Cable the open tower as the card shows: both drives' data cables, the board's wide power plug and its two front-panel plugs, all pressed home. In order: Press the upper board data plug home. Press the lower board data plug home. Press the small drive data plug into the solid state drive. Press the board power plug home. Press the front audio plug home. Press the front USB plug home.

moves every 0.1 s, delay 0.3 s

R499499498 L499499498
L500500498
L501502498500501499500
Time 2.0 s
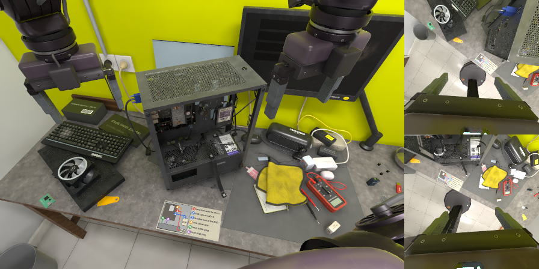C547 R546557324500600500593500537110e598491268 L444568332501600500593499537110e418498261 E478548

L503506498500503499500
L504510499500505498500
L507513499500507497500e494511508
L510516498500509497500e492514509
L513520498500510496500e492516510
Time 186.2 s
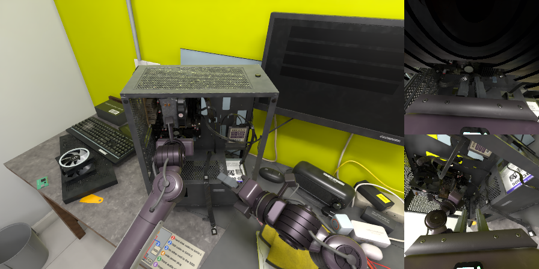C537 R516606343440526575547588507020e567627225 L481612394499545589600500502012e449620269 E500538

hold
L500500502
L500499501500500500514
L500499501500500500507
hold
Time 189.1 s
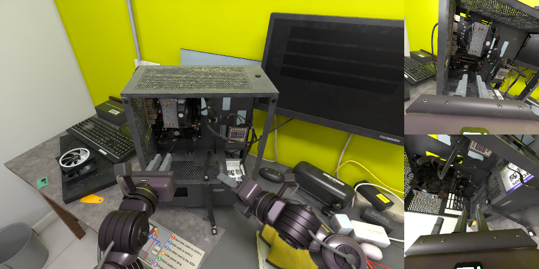C537 R516606343440526575547588507020e567627226 L477589348516511598598483486019e426625229 E500538

L500499499
hold
hold
hold
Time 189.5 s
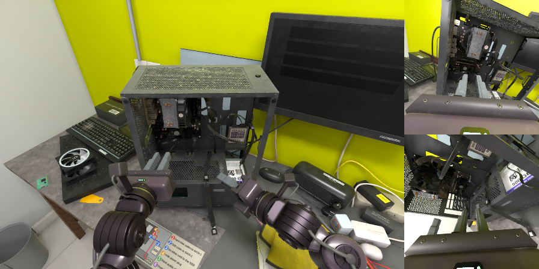C537 R516606343440526575547588507020e567627226 L476588347516511598597483486019e426625228 E500538

hold
hold
hold
hold
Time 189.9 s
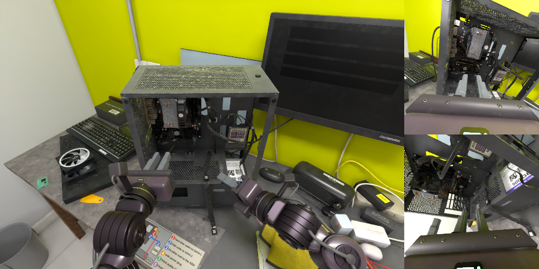C537 R516606343440526575547588507020e567627226 L476588347516511598597483486019e426625228 E500538

hold
hold
hold
hold
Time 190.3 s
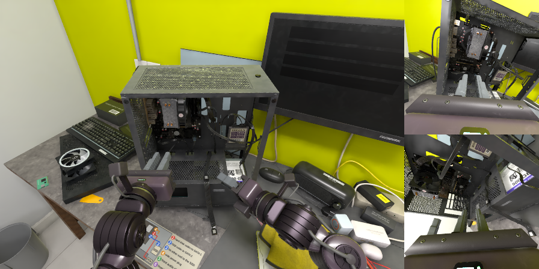C537 R516606343440526575547588507020e567627226 L476588347516511598597483486019e426625228 E500538

done
